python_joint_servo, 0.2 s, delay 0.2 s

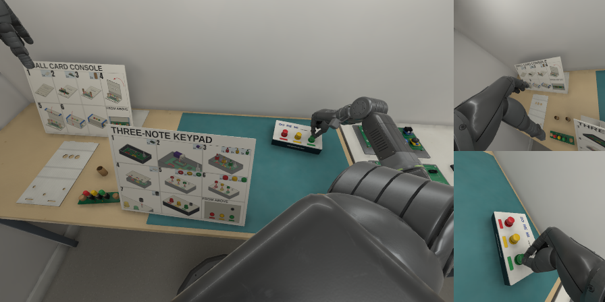R joints -28 46 47 90 68 -64 -27, 278 -636 79, 1 -1 -100, 99 -11 1, 0, tips 16 37 125, 17 48 125, 6 43 71, -10 40 63, -22 39 57. L joints 88 1 -33 65 27 -108 31, 601 58 467, 0 0 -100, -100 0 0, 96, tips 15 12 123, 21 -106 124, 4 -106 125, -13 -107 122, -28 -104 102. Torso joints 361. Base. Head -35 52. Camera 53 -45 644, 50 -35 -79, -57 -82 0
right.servo_j([-0.497, 0.811, 0.817, 1.573, 1.189, -1.110, -0.469])
right.gripper.move(0.000)
right.move_thumb(0.016, 0.037, 0.125)
right.move_index(0.017, 0.048, 0.125)
right.move_middle(0.006, 0.043, 0.071)
right.move_ring(-0.010, 0.040, 0.063)
right.move_little(-0.022, 0.039, 0.057)
left.servo_j([1.537, 0.015, -0.576, 1.137, 0.467, -1.892, 0.538])
left.gripper.move(0.096)
left.move_thumb(0.015, 0.012, 0.123)
left.move_index(0.021, -0.106, 0.124)
left.move_middle(0.004, -0.106, 0.125)
left.move_ring(-0.013, -0.107, 0.122)
left.move_little(-0.028, -0.104, 0.102)
torso.move(0.361)
base.move(0.000, 0.000, 0.000)
head.move(-0.612, 0.912)

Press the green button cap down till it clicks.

right.servo_j([-0.497, 0.810, 0.812, 1.577, 1.194, -1.109, -0.478])
right.move_thumb(0.016, 0.047, 0.122)
right.move_index(0.018, 0.044, 0.123)
right.move_ring(-0.010, 0.041, 0.062)
right.move_little(-0.021, 0.040, 0.057)
left.servo_j([1.537, 0.015, -0.576, 1.134, 0.467, -1.891, 0.537])
